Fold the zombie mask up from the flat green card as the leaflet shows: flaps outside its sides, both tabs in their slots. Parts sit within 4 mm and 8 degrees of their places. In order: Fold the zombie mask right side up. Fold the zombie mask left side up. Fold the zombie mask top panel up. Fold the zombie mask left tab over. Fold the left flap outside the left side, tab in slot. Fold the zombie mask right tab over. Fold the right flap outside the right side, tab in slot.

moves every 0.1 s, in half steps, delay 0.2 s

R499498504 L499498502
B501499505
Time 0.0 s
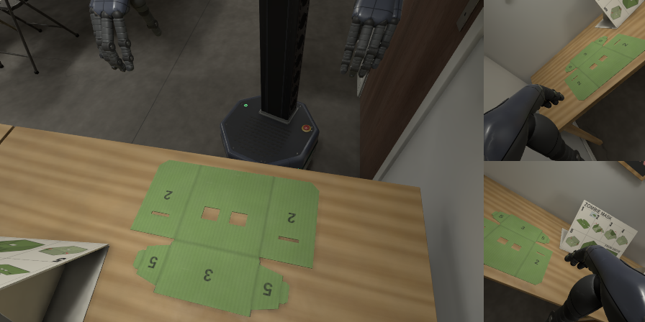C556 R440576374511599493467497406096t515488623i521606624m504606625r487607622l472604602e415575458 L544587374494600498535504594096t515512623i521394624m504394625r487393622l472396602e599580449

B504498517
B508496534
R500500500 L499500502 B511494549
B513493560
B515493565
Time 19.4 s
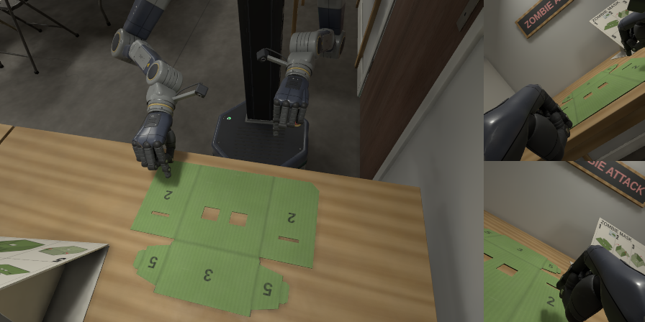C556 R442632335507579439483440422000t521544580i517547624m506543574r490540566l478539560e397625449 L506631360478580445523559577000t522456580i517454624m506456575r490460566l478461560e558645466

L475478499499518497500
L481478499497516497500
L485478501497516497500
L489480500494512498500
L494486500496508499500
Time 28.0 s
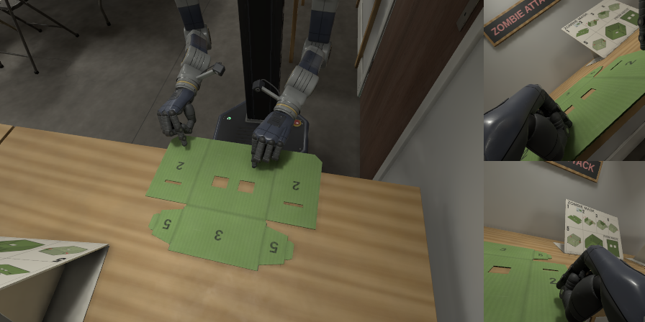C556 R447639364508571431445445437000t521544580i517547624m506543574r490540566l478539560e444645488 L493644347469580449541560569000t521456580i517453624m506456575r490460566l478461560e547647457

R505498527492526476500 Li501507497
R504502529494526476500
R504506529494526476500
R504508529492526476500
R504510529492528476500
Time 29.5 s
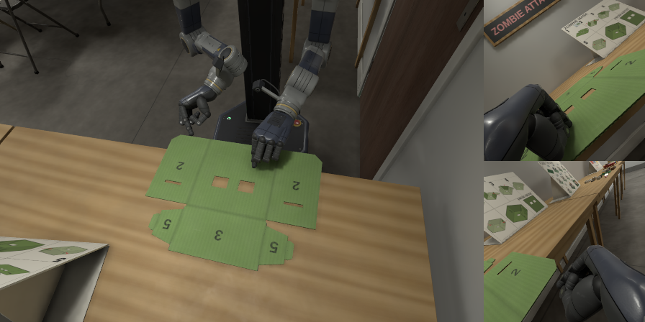C556 R448650379494555417400498506000t521544580i517548624m506543574r490540566l478539560e442646484 L493644347469580449541560569000t521456580i517453624m506456575r490460566l478461560e547647457

R489498455
R491482473
R493464491
R496456499500492506500
R500458500501484513500
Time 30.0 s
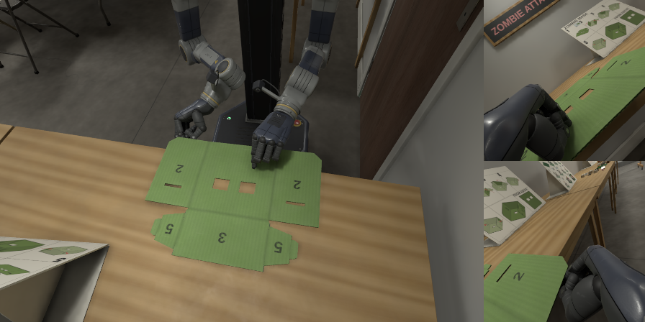C556 R445651368492554416400501510000t521544580i517548625m506543574r490540566l478539560e442647473 L493644347469580449541560569000t521456580i517451625m506456575r490460566l478461560e547647457

R502462501501478520500 Li501508497
R505464498500474523500
R510466495500472523500i500499500 Li501509497
R513466494500472523500 Li501510496
R517470494500474523500i500498499
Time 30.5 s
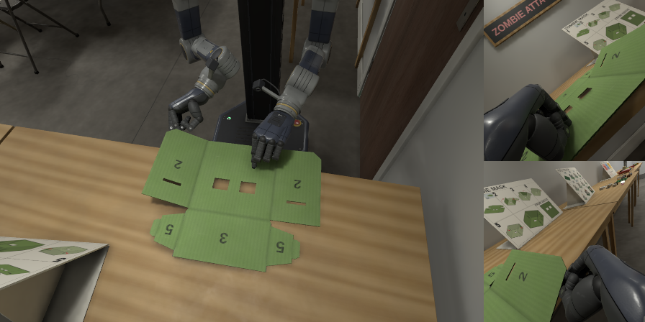C556 R445640368498555416401488494000t521544580i517548625m506543574r490540566l478539560e442647477 L493644347469580449541560569000t521456580i517450625m506456575r490460566l478461560e547647457

R522472493499474525500i500499500 Li501509497
R524474492501472526500 Li501509497
R526476493502472524500
R527482491500472523500
R530486490500472523500i500501500 Li501507497
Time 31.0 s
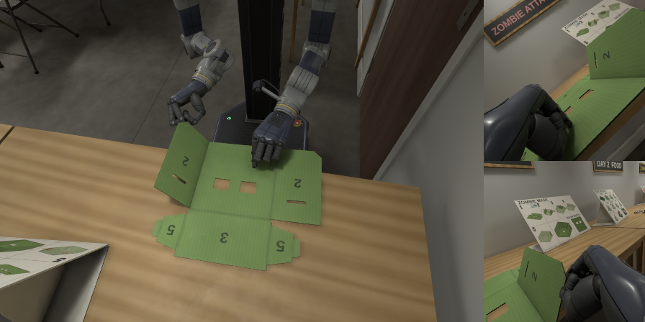C556 R451632365508556418413464467000t521544580i517546624m506543574r490540566l478539560e443646482 L493644347469580449541560569000t521456580i517453624m506456575r490460566l478461560e547647457

R531490491500472523500i500502501
R533492491500472523500 Li501507497
R534496489502472524500
R534502489502472524500
R532506489502472524500
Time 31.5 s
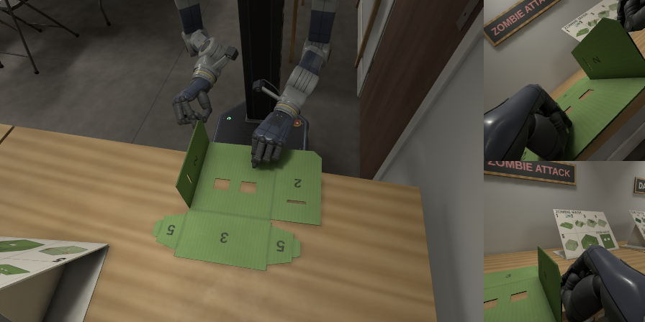C556 R459629363516559420432448448000t521544580i518547624m506543574r490540566l478539560e443646484 L493644347469580449541560569000t521456580i517452624m506456575r490460566l478461560e547647457

R532510489502474522500
R530514490500474522500i499502501
R530516490500472523500
R527520491502472524500
R525522490502472524500i499500500 Li501508497
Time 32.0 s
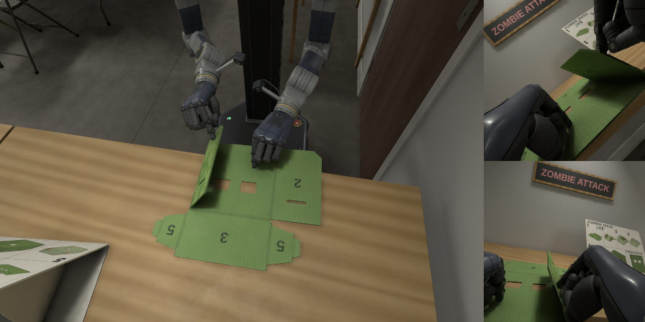C556 R468631360522564426460437433000t521544580i517548624m506543574r490540566l478539560e443646484 L493644347469580449541560569000t521456580i517452624m506456575r490460566l478461560e547647457

R521524491499472525500
R518528492500474523500
R513526494500480517500i500501500
R510520497501490509500
R504512500500496504500
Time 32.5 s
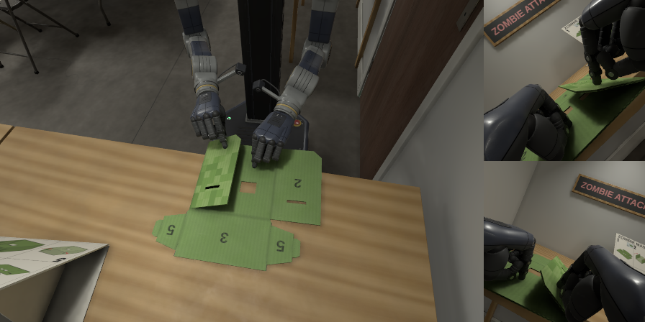C556 R474637358525570433494432427000t521544580i517548625m506543574r490540566l478539560e443646482 L493644347469580449541560569000t521456580i517453624m506456575r490460566l478461560e547647457

R502504501i499503501
R499490504 Li501507497
R494476504
R489468507500506500500
R485462507500514500500
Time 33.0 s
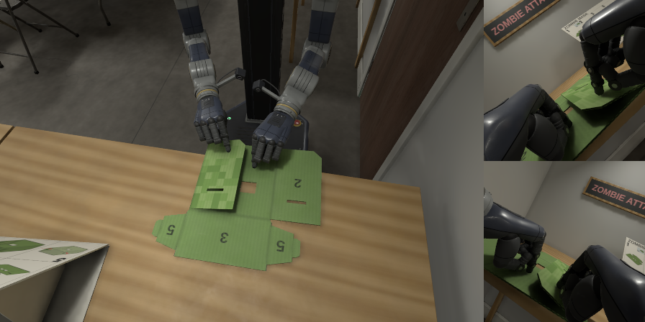C556 R475639357525571434500432427000t521544580i517548625m506543574r490540566l478539560e443646481 L493644347469580449541560569000t521456580i517453624m506456575r490460566l478461560e547647457

R475458510499516508500 Li501508497
R467456513498516516500i500499500
R462460516503518516500 L500506500503500499500i501507497
R458464516507522511500 L501498498504498501500
R456466513508520507500i500499500 L504490501503490508500
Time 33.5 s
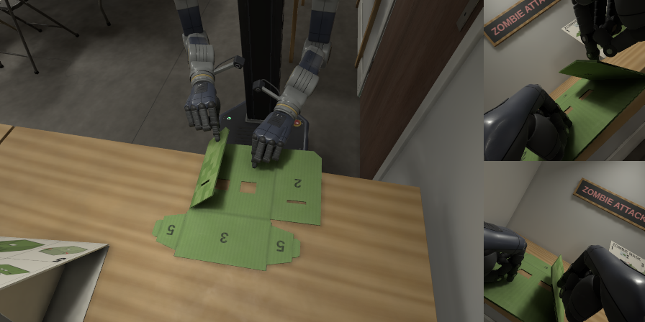C556 R469629359514572432497431427000t521544580i517549625m506543574r490540566l478539560e443646480 L493644347469580449541560569000t521456580i517453624m506456575r490460566l478461560e547647457

R461468513511512506500 L507482509505482515500i501506497
R477464504512506507500 L516478515505478521500i500503499
R497458490512504507500 L521480517505474526500i500499500
R522466476512504507500 L536488514505474526500i499497501
R543482467512504507500 L545492511505474526500i500498501
